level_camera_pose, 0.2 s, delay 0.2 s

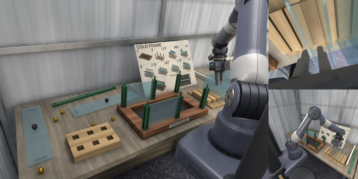R 499 402 915, 14 95 -26, 89 0 46, 20. Base. Camera 504, 3 46 89, 100 -6 0
R625600479514595474589500546020 B500500500

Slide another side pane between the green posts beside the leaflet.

R625600479514595474589500546000
